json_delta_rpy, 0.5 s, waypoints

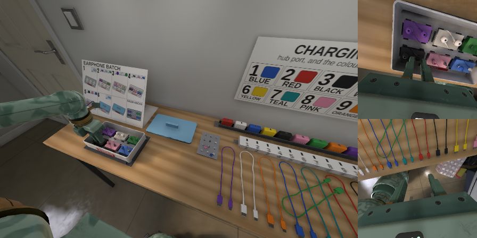R 304 -439 931, 1 0 -100, 0 -100 0, 56. L 378 481 807, 0 1 -100, -1 -100 -1, 18. Base. Camera 196 28 1255, 67 24 -70, 34 -94 0

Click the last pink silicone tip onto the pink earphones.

{"right": {"position": {"x": 0.1, "y": -0.2, "z": -0.2}}, "left": {"position": {"x": 14.5, "y": -60.3, "z": 40.2}, "rotation": {"roll": 0.0, "pitch": -0.2, "yaw": -2.6}}}
